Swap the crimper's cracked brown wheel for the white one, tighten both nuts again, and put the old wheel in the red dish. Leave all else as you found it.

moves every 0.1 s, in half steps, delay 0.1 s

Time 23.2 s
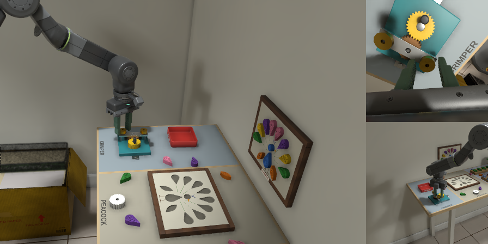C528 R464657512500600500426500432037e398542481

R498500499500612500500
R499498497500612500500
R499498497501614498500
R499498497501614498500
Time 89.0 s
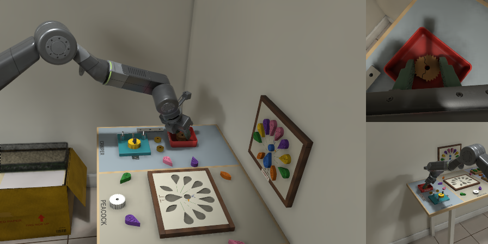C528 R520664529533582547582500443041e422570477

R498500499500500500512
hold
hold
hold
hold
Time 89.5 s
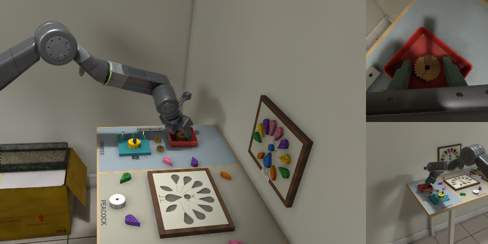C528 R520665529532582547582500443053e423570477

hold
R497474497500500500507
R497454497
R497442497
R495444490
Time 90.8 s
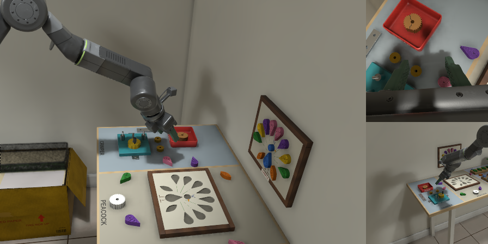C528 R505650499537583542574501433060e410543461

R450500403499512502500
R450500403499512502500
R451498401500514500500
R451498401500514500500
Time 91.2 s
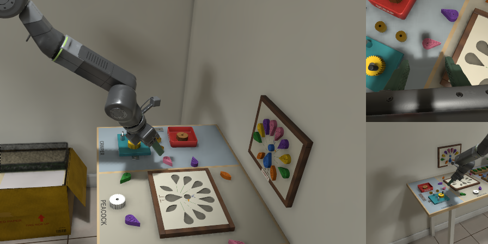C528 R494650477541583538568500426060e404535451

R450498403500512500500
R450498403500512500500
R448500403500512500500
R450500403500512500500
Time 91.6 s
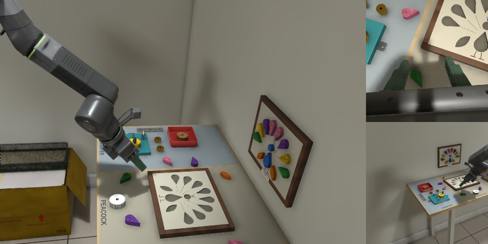C528 R483650456545582534560500420060e398528440

R453500402500512500500
R455506409500512500500
R469526441500508500500
R485544476
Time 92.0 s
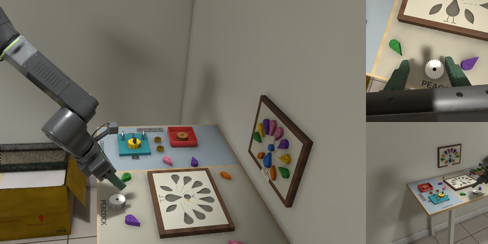C528 R473651434549582530552500415060e393524430

R496532494
hold
R497498501
hold
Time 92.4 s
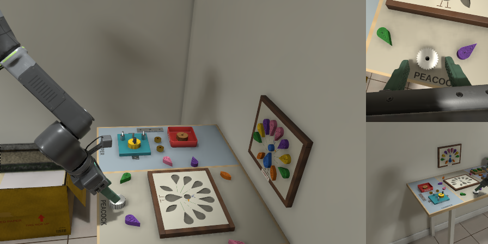C528 R471657431549582530551500414060e397527427

hold
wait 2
R499500502
hold
hold
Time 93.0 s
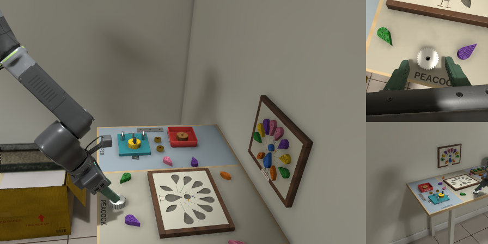C528 R471657431549582529551500414060e397527427

hold
R510514508498498499500
R521530513499496497500
R523538512501496498500
R515532507
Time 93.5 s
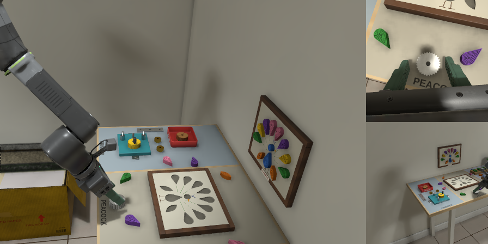C528 R474662433549582530553500415060e401530428

R505518504
R499504502
hold
R498498499500500500468
hold
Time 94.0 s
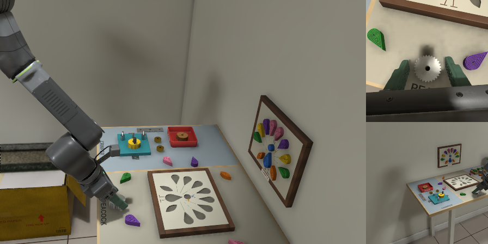C528 R476665434549582530553500415060e405533428

hold
hold
hold
hold
hold
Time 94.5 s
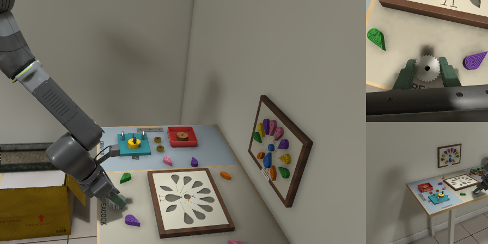C528 R476665434549582530553500415041e405533428

hold
R499470502
R499442502
R497424508
R498422518
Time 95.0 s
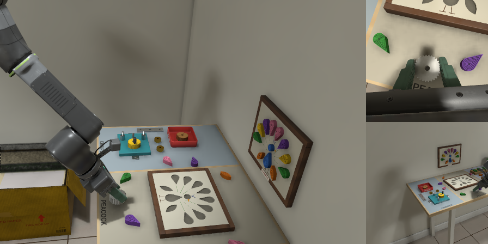C528 R476659434549582530553500415040e401530429

R498442550499492502500
R497468583497484501500
R497488602497482501500
R496496606500482500500
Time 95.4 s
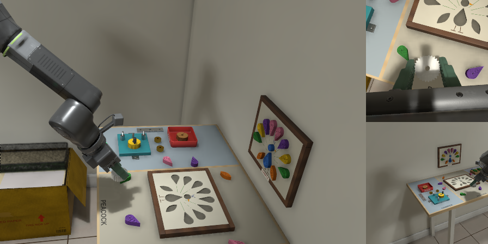C528 R476647445546583532558500419040e392524435

R496498606500482500500
R496498606500482500500
R495498608502480501500
R496498606502480501500
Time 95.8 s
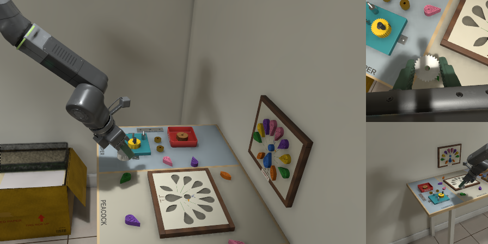C528 R475646469541583538569499427040e392525446

R497498604502482501500
R496498606503482499500
R496498606503480499500
R497498604503482499500
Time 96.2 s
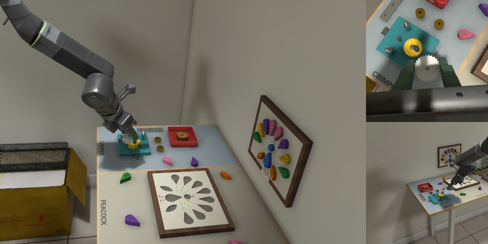C528 R475647493535583544579500438040e393528456

R495506595503484499500
R495514583501484498500
R496526549501490498500
R499534516
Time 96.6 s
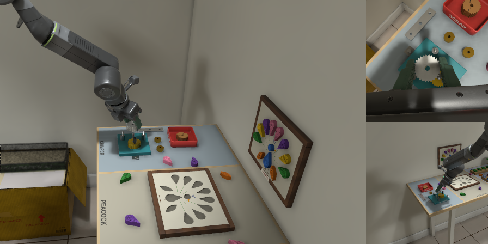C528 R474649514529582549586500449040e395532466

R498522499
R499506496
hold
hold
